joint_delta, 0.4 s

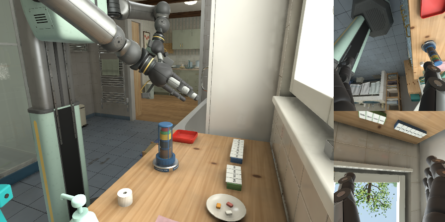R joints 81 42 -120 116 0 -50 2, 595 -69 269, 76 32 -57, -45 89 -10, 126, tips 0 -75 145, 23 74 147, 0 74 147, -23 74 147. L joints 98 73 -104 140 -67 11 -42, 317 208 327, -12 -35 -93, 94 -35 1, 126, tips 0 76 145, 23 -103 129, 0 -74 147, -23 -103 129. Torso joints 901. Base. Camera 773 -702 385, -36 90 -25, 93 38 0

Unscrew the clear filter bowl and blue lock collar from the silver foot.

R519539442538509563525500i500500500m500500500r500500500 L499499500499500499499500t500500500i500500500r500500500 B500500500
